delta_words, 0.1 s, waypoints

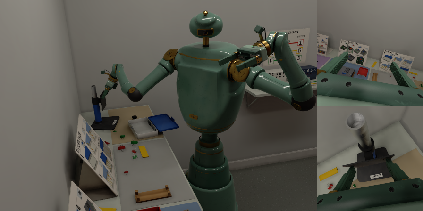R -401 638 1881, -53 85 4, 7 0 100, 80. L 249 255 1031, -90 29 -33, -33 5 94, 110. Base. Camera 1658, -2 36 93, 100 5 0

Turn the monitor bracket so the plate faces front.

R right 16 up 5 near 1 tipaway 0 L left 1 tipaway 0 B500500500
